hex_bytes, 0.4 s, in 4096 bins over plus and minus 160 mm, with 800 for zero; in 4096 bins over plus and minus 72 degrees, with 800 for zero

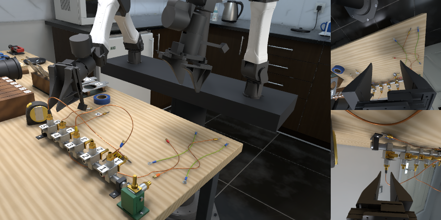R -287 328 673, -28 20 -94, 96 -1 -29, 25. L 90 270 757, -18 97 -13, 57 0 -82, 75. Camera 419, 3 43 90, 100 -6 0

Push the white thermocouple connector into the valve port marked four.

92D7B15D1853A539E0AA5800800800800800800000
